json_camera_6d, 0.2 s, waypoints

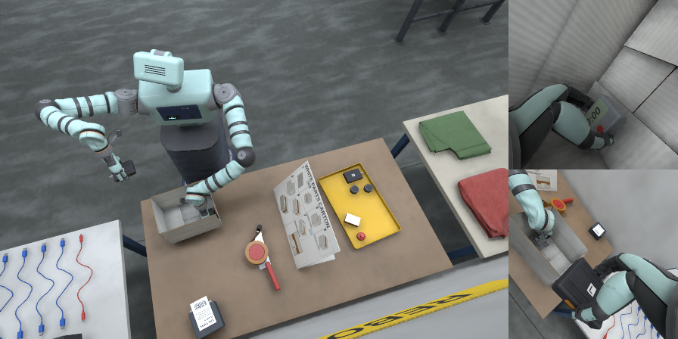R -533 5 1204, -6 28 96, 43 87 -23, 56, tips 13 4 105, 18 73 106, 4 73 105. L -237 231 1497, 6 13 99, -34 -93 15, 44, tips 13 -10 105, 18 -66 105, 4 -67 105. Base. Camera 1480, -2 -43 -90
{"right": {"position": [-0.533, 0.005, 1.204], "rotation": [0.900, -0.401, 0.172, 0.432, 0.871, -0.232], "gripper": 0.056, "thumb": [0.013, 0.004, 0.105], "index": [0.018, 0.073, 0.106], "middle": [0.004, 0.073, 0.105]}, "left": {"position": [-0.237, 0.231, 1.497], "rotation": [-0.939, 0.344, 0.008, -0.339, -0.930, 0.145], "gripper": 0.044, "thumb": [0.013, -0.010, 0.105], "index": [0.018, -0.066, 0.105], "middle": [0.004, -0.067, 0.105]}, "base": [0.000, 0.000, 0.000]}

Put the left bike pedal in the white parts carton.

{"right": {"position": [-0.533, 0.005, 1.203], "rotation": [0.900, -0.400, 0.173, 0.432, 0.872, -0.231], "gripper": 0.042, "thumb": [0.015, 0.036, 0.099], "index": [0.017, 0.051, 0.103], "middle": [0.004, 0.061, 0.104]}, "left": {"position": [-0.237, 0.233, 1.503], "rotation": [-0.940, 0.342, 0.007, -0.338, -0.930, 0.146], "gripper": 0.029, "thumb": [0.015, -0.041, 0.097], "index": [0.017, -0.046, 0.100], "middle": [0.004, -0.055, 0.102]}, "base": [0.000, 0.000, 0.000]}
